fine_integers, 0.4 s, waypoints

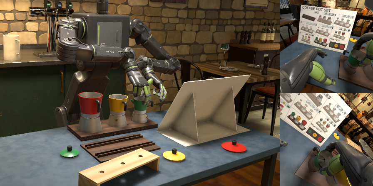R 468 -66 121, 1 1 -100, 100 -5 1, 60, tips 15 8 125, 24 83 125, 7 83 125, -10 42 56, -22 42 51. L 402 62 102, 30 -58 -76, -89 -46 0, 90, tips 15 6 124, 24 -99 125, 6 -99 125, -10 -40 66, -21 -39 59. Base. Camera 1649 -1082 567, -74 63 -26, 64 77 6
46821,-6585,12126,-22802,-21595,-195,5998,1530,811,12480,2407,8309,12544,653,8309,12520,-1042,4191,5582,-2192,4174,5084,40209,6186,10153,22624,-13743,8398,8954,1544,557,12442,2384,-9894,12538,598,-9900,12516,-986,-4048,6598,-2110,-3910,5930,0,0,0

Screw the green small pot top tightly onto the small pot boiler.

46810,-6628,11996,-28092,-14168,-59,4553,1834,4012,11970,2245,6557,12339,563,6816,12234,-1018,4181,5636,-2146,4173,5067,38427,1522,6604,24004,-9584,11470,8917,1549,559,12443,2380,-9895,12539,595,-9911,12516,-990,-4052,6615,-2081,-3912,5928,-1,-15,3
